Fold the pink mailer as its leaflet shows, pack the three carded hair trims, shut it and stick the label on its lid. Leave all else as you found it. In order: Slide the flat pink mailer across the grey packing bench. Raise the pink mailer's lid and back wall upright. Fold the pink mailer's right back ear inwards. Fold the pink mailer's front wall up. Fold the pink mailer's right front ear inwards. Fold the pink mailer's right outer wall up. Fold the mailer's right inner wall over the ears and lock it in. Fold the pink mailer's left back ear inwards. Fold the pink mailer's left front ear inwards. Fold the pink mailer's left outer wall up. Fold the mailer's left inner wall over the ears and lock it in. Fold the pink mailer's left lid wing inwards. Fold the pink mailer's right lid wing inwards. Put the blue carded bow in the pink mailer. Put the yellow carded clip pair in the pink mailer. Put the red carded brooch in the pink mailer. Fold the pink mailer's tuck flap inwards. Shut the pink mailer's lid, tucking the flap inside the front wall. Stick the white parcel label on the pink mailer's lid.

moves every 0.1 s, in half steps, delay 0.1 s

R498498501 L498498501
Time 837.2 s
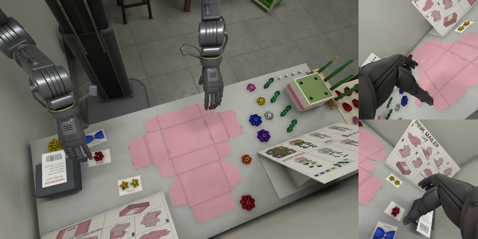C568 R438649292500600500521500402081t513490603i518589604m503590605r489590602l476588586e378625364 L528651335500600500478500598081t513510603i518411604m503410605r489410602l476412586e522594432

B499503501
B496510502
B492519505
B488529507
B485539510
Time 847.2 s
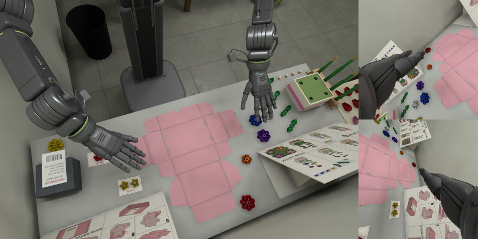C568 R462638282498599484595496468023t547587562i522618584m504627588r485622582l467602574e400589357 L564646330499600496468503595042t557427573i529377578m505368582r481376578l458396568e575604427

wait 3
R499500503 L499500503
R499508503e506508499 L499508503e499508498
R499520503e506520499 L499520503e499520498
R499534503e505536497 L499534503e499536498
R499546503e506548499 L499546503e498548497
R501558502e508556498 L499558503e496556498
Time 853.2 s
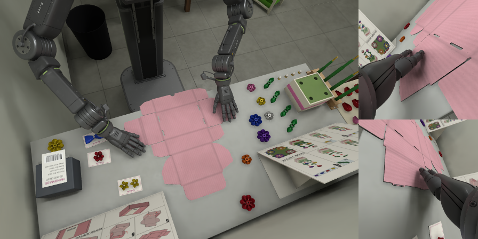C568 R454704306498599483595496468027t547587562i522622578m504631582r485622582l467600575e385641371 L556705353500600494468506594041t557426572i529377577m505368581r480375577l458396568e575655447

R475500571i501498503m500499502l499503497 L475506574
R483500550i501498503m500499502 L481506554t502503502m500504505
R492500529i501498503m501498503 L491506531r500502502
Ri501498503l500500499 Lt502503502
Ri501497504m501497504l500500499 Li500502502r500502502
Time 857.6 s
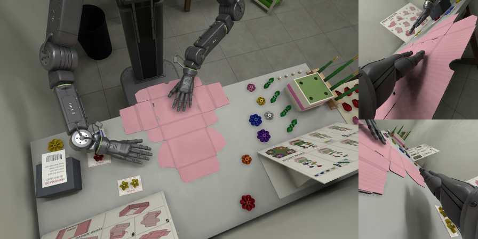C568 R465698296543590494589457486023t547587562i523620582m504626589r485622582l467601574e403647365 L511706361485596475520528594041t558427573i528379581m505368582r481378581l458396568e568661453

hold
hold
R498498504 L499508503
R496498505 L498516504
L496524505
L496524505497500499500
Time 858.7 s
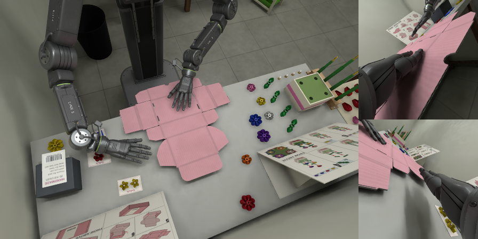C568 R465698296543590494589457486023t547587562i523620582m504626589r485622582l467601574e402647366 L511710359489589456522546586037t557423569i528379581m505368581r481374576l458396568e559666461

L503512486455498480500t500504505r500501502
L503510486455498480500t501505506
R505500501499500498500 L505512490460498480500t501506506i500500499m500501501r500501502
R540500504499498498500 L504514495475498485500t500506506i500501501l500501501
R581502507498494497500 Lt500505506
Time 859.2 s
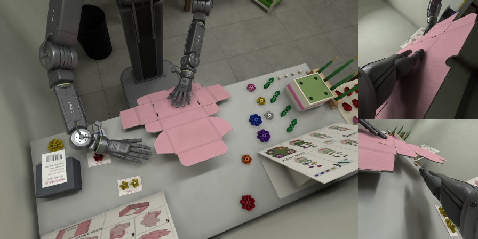C568 R465698296543590494589456486023t547587562i523620582m504626589r485622582l467601574e402647366 L511710356497573431528567569039t557424570i529377578m505368582r481375577l458396568e537671471

R616504507500492496500 Lt502507507r500502502
R629504508500492496500 Lt502507508
R632504509501492497500 Lt501508509r501502503
R623498510499492498500
R592472505498486501500 L502504499514498501500t503512510
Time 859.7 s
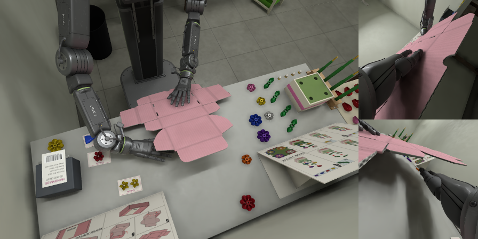C568 R488699298546589496588454491023t547587562i523620582m504626589r485622582l467601574e416648362 L511710356498571429528568567037t555422569i529377578m505368581r481375577l458396568e528672472

R553444503499480505500 L499502503529498506500t503513511e630488468
R515426517500476507500 L500502507542498512500r500503503
R492428537501474509500 L500506512548498513500t504511508
R480436559501476509500 L501510513551498511500r500503503
R476444573499476510500 L502510515552500513500m500500501
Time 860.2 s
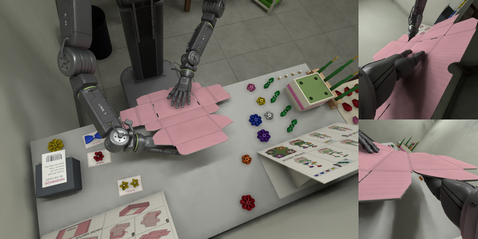C568 R497688302542591502590457504023t546587563i523620582m504626589r485622582l467601574e421644358 L510709358492583444524556579042t557427574i529378578m505367581r482374576l459395567e550669466

R474456581499476510500 L502510515555500513500r499505506
R472468585499476510500 L501510513552500513500t503507504m499502503r498506508l500502504e575458424
R470484589500480512500t502500499e438502521 L502512511540500508500t503506504m499502503
R468498590500482512500 Lt504507504r498507509l500503504
R469514587500486512500t505499499 L502514508m499502503l499503504
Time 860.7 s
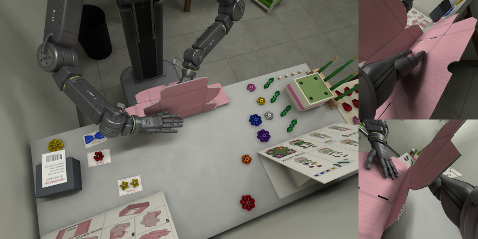C568 R491681319534594507592465519023t544588563i523620582m504626589r485622582l467601574e405642361 L510708361484594470520533592043t558428573i529378578m505367581r482374576l459395568e568661453

R469526584497486511500 L501514506m499503503r497506508
R472538580497488511500l500499501 Lm499502503r497506508
R474542577497488511500l500502498 Ll499501501
R481532554t504498500 Lm499502502l499501501
Rt504498500 Lt503508507l499501500
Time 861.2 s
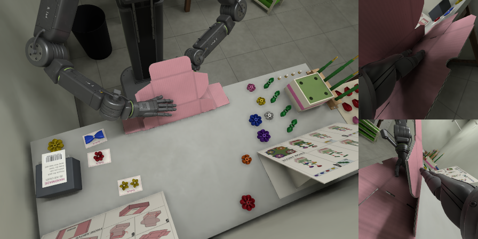C568 R484687335526596508592473528023t546588562i523620582m504626589r485622582l467601574e395644367 L510708361483594472520531593041t558427572i529378578m505369583r481376579l459397570e569660452

Rl500500499 Lt502508507m499501501
Rl500500499 Lr497505505l499500499
Rt503499500 Lt502508507r497504504l499499498
Rt503499501 Lt501508507m500500501l499499497
Lt501508508m500499499l499498497
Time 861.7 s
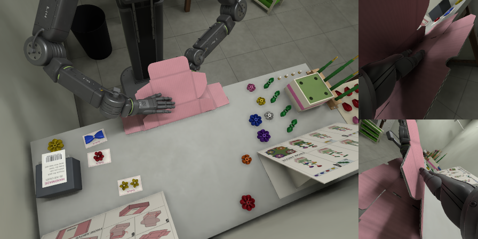C568 R483689337525597508592474528023t547587562i523620582m504626589r485622582l467603572e393644368 L510708361483594472520531593040t558426572i529378578m504369583r481377580l458398571e569660452

Lm501499499r498503502l499498496
R507488481501502497500t504498501 Lt501508508r498503502l500498496
R520466448502506492500 Lr498502501l500499499
R532454410502512487500 Lr498502501l501499499
R542458388504518484500 Lr498502501
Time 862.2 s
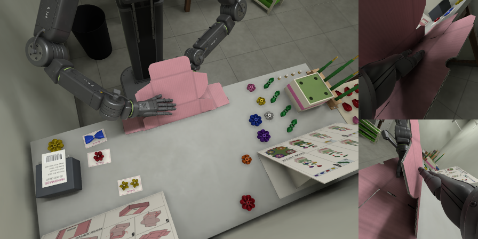C568 R485686333527596509592471527025t550586562i523620582m504626589r485622582l467603571e395644367 L510708361483594472520531593040t558426572i529378578m505368582r481377580l458396569e569660452

R534478379502520485500t499500500 Lt501509508r498502500
R515502379502520487500 Lr498501499
R489526385499518491500t498501500 Lt501509508r497500498
R460544396500518496500t498501500 Lr497500497
R438558421498512501500 Lt501509508r497500497
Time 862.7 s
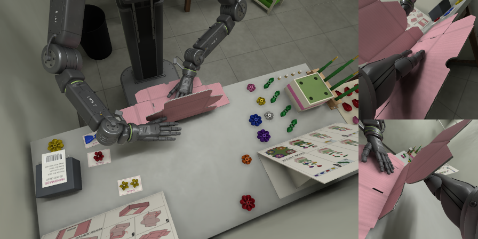C568 R488685306538592506592462513024t548586563i523620582m504626589r485622582l467603571e411642358 L510708361483594472520531593041t558426572i529378578m505368582r480375578l459396569e569660452

R417568452496504509500 Lr497499497
R407574486497494514500 Lr498499496
R401574511496488516500 Lr498499496
R412572525497486514500 Lr498499495l499500500
R433570536497486511500 Lr498499495
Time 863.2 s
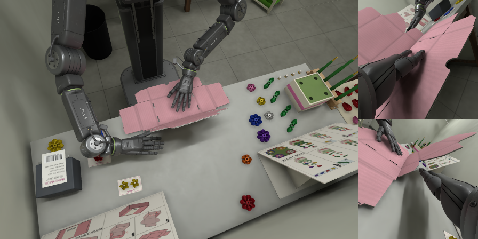C568 R472698301532595505594468515024t547587563i523620582m504626589r485622582l467603571e413641358 L510708361483595472519531593041t558426572i529378578m505368581r480374576l459395568e569660452

R454558544498490508500 L502514503505500497500m499501501
R469534549499494505500 Lr501501503
R471508553 Lr502500502l499502501
R470486555501500502500 Lt500508508m499502501r502501504
R474474560500504500500 Lr501502504l500502502
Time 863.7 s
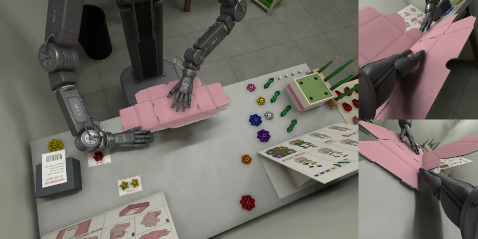C568 R462706312527596505594473521024t547587563i523620582m504627589r485622582l467603571e401645365 L510708361483595472519531593041t558426572i529378578m505368582r480374575l458396567e569660452

R484468566502506499500m500503496 Lm499502501l500502503
R500470570502506499500e429500548 Lt500507507m499502500r501502503l500503503
R515476571502506499500i501501499e446500542 Lm499501499r501502503l500502503
R531482566502508499500 Lt499506507m499501499r501502503
R542486558501508497500i502502498 Lt500507508
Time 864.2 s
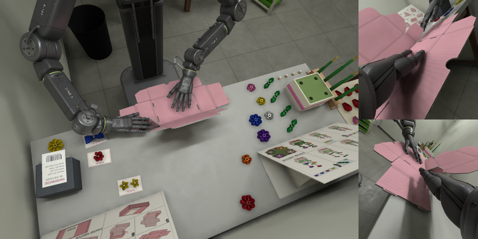C568 R461701324527596505595473516024t547587563i521620582m504627588r485622582l467603571e388645372 L510708361483595472519531593041t558427572i529378578m504368581r480374576l458396568e570660452

R555490548499508498500 Lt499507508r501503504
R563496534m500501498 Lt497505507m500499500
R557500521500502500500i500499501m501502497 Lm500500502r501503504
R538500509i499499501m501503496 Lt496504507m501500502r501503504
R503498501m501504495
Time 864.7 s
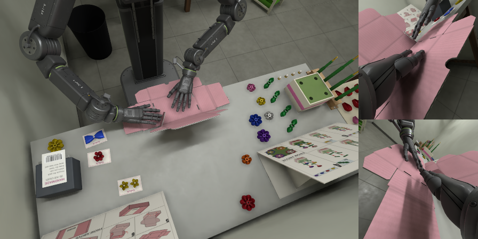C568 R472700332527596503595473512024t547587563i523621581m503626590r485622582l467603571e386646375 L510708361483595472519531593041t558426571i529378578m504368581r480375577l458396569e569660452

R460494492500502500500 Lt495503507r501503504
R428492485500504500500m500502497 Lt494503507r501503504
R412490483500506500500m499502497 Lr501503505l501501502
R426492486500506500500m499500499
R453494491m500500499 Lt494503507
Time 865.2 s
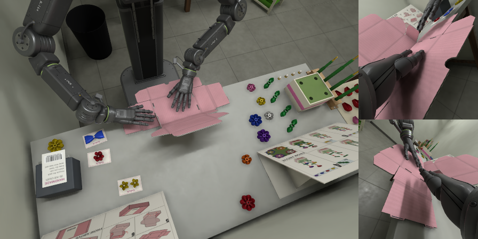C568 R461699330528596503596472510024t547587563i522620581m504627589r485622582l467603571e382644377 L510708361483595472520531593040t557425571i529378578m505368582r480375578l458396569e570660452

Lt493503507
Rm500504496
Lt493502507r502503503
Lt492502507
Rm500502497 Lr502503503l500501500
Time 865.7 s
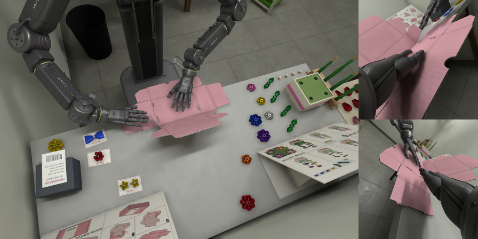C568 R457698329528596502596472509025t547587563i522620581m504628587r485622582l467603571e379642378 L509708361482594472520531593040t557425572i529378578m505368582r480377580l459397570e569660452

Rm500500499 Lt493503507r502502502
Lr502502501l500499499
R502502499m500500499 Lr502501500l500499499
Rm500500499 Lt493502507r502500499l500499498
Rm500503496 Lr501500498l500499498
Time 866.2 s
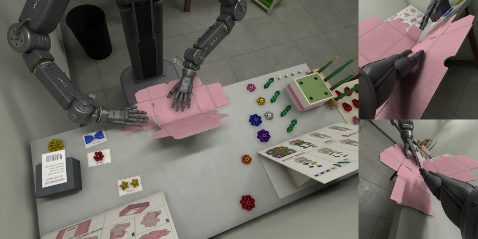C568 R457698329528596502596472509023t547587563i522620581m504625590r485622582l467603571e379642378 L509708361482594472520531593040t557425571i529378578m505368582r481377580l459397570e570660452

Rm500504495 Lr501499497
Lt493503507r501499496
Lt494504507r501498495
Lr501499496l499499498
Lr500499498l499499498
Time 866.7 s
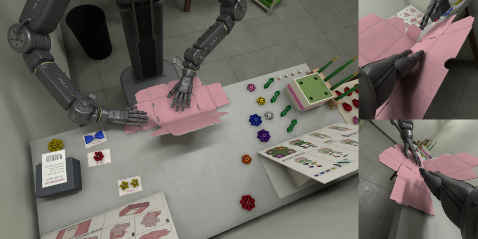C568 R457699329528596502596472509024t547587563i522620581m504626589r485622582l467603571e379642378 L509708361483594472520531593040t556425572i529378578m505368582r482375576l459396569e569660452

Lt494503507r499502504
R485500518501506497500 L507498496506504494500t493502507l500499498
R457498549500516496500 L508470490509514492500r499503505
R432500581499528491500 L512454481509526488500t494503507
R419500601501532490500 L511452475511536487500r500500501l500499499
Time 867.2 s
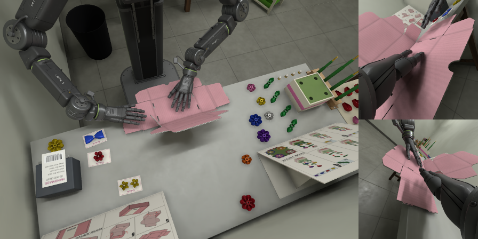C568 R454699333529596501596471504024t547587563i522620581m504626589r485622582l467603571e376640380 L510706360484595475524528593042t552427577i529378578m505368582r481376579l459396569e571659450

R431502614500532488500 L511458472508544486500t504500498
R458508624499528491500 L511466472509548488500t506499496l500500499
R488516631499524491500 L515472470509548488500t506499495
R506520634499522491500 L515474467509548488500t504499496
R515522636499520491500e482510598 L515474467509546488500
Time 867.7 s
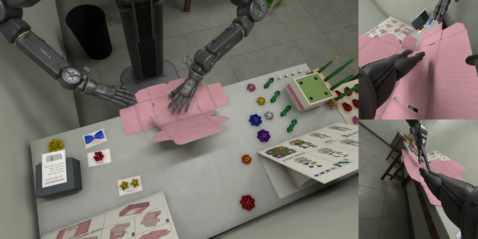C568 R444700357536593494592464484024t547587563i522620581m504626589r485622582l467603571e359627397 L512699355487598485555519581042t556427575i529378578m505368582r481376579l459396569e582645433

R516520635498520492500e492522617 L514472468508546486500
R515516613499516494500 L512472469508546486500l500500501
R508510570 L512472469508546486500
R503504531 L514474468509546488500
L513474467509548488500
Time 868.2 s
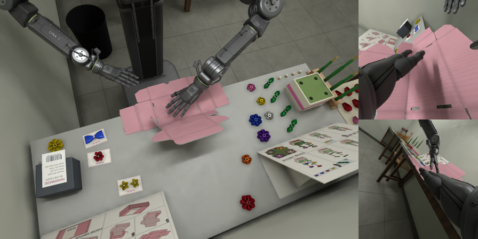C568 R447704379539591488587459474024t547587563i522620581m504626589r485622582l467603571e357630418 L515694348494600494580508559041t557426573i529378578m505368582r481376579l459396569e585627416

L507478473508540490500
R499500503500500500500 L503484486l500500499
hold
L501496502500504500500
L501498502
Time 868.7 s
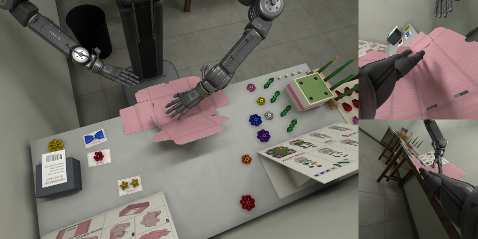C568 R446704379539591488587459474024t547587563i522620581m504626589r485622582l467603571e357630419 L517690344499600499591501541041t557426573i529378578m505368582r481376579l459397569e581623408

hold
Ll500500501
Ll500501502
Lt504508505i498504505m500502502l500500501
Lt504529518i494514515m499508509r501503504l501501502
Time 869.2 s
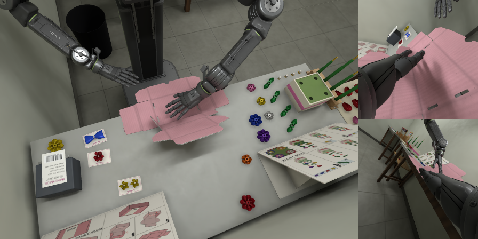C568 R446704379539591488587459474024t547587563i522620581m504626589r485622582l467603571e357630419 L517690344499600499591502541041t557426573i529378578m505368582r481376579l459396569e581623408

Lt487556530i491521520m499525518r505515514l506504506
Lt456574526i491528520m499534519r507525519l511510512
Lt454559515m499532514r507525516l512511513
Lt465535502i497514507r504519510l511511510
Lt486515497m499509502r502511505l508507506
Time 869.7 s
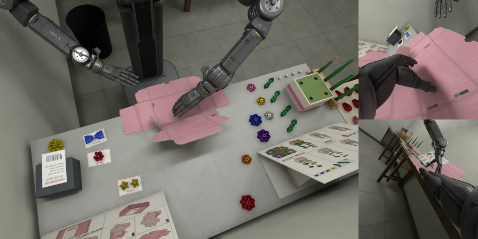C568 R446704379539591488587459474024t547587563i522620581m504626589r485622582l467603571e357630419 L517690344499600499591502541081t522502606i519407603m504405604r488401598l470406581e581623408

Lt494506498m500504500r501507503
Lm500502500l502502501
R505502504 L501502502t498498501i500503501m500503500r500504501l501503502
R528520516500504500500 L501512502t499495501m500501500r500504500
R554542528499508498500 L501526502t500481504i499510503m500505501
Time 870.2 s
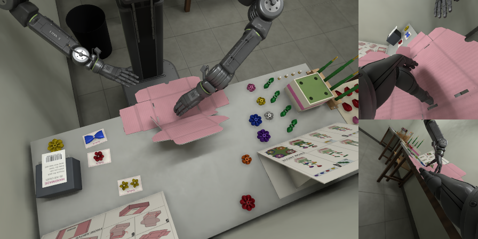C568 R447705380539591488587459473024t547587563i522620581m504626589r485622582l467603571e357631419 L517691344499600499591502541081t513509604i518413605m503412605r489412602l476413586e581623408

R577556535499510498500 L501536502t500497501i500502501m500501500r500502500
R586560534498510497500 L501538502t500486502i500508502m500505500
R581548518 L503530501500498500500t500508498i500497499m500500499
R574534502499504498500 L501522502
R566522486 L501520502t500509498m500499500
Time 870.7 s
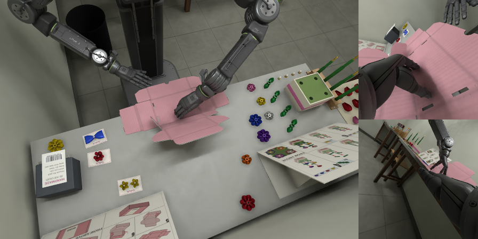C568 R462715385540591485585458468024t547587563i522620581m504626589r485622582l467603571e365644419 L517696344499600499591502541070t513500606i518420607m503415605r489414602l476414587e579626408

R564518475 L504522502t500509498
R564516471 L505522504t500509498
R561510473 Li500496499
R542486481501502502500 Lt500508497i500495498
R523460495502504503500 Lt500508497
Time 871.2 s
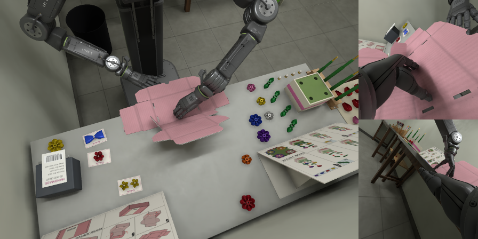C568 R475718380540591485585458468024t547587563i522620581m504626589r485622582l467603571e374652406 L516697343499600499591501542077t513505605i517416606m504415605r489414602l476414587e579627407

R506438506504506507500 Lt500508497m499499501
R500430507505506509500l500499501e482458439 Li501497498m499499502
R503428501503506510500e487460440 Li501497498
R505430490503506510500 Li501497498
R511434475505506511500 Lt501499501i501497498m499500502
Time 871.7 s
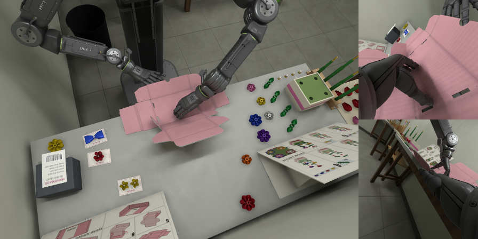C568 R477705380533593486585464463024t547587563i522620581m504626589r485620583l467600574e373645392 L516696343498600498591503541081t512511602i518415605m504414604r489414602l476414587e579627408

R515440463506506513500 Lt501497501i501496497m499500502
R520450448506506517500l499504497 Lt501495502i501495497
R522460440508504521500l499504496 Lt501494502i500495497
R525474433510502524500r498506494l498504496 Lt501494502i499500500m501501502
R521488434510502524500r497504495l498504494 Lt501493502i499503502
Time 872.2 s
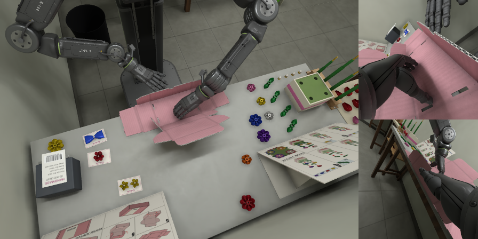C568 R479696372522597490587476458024t547587563i522620581m504626589r488618586l467603573e376641382 L517697343498600498591503542081t512509604i518410603m502413605r489414602l476414587e579627408

R517496450509502518500r496504495l499502497
R506500475502502508500r495504495l500501498 Lt501493502i500503502m502503502
R491504520495500489500r495504495l500501499 Lt501492501
R470508555488500477500r494504495l500501499 Lm502504502
R438514571490496476500r495502497l500502498
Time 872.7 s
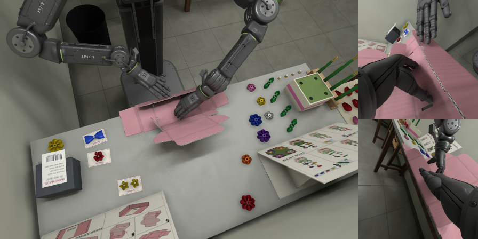C568 R480696367516598492589482458024t547587563i522620581m504626589r486624579l466603572e380639374 L517697343498600498591503542081t513508604i518414605m503412605r489414602l476414587e579627408

R409516562492494484500l500501498 Lt500494501m502505502
R389520537499490494500 Lt500495501
R381526512500490500500r499499501 Lm502506502
R385534483502490503500r502497504l500501499 Lm502507502
R396540463502492503500r503497504l500501499 Lt499495501
